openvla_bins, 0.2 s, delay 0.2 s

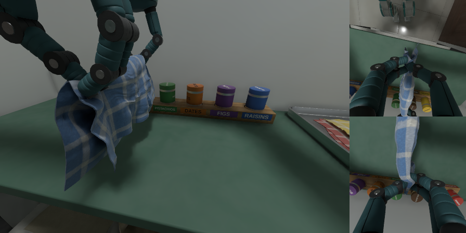R -75 -118 289, 0 89 45, -100 0 1, 0, tips 0 -6 142, 12 7 144, -12 7 144. L -80 -35 125, 0 89 46, -100 -2 4, 0, tips 0 6 142, 12 -6 144, -12 -5 144. Base. Head -3 27. Camera 185, 0 -89 -45

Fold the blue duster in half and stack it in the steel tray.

128 128 128 128 128 128 0 128 128 128 128 128 128 128 128 128 128 128 128 128 128 128 0 128 128 128 128 128 128 128 128 128 126 117 125 128 128
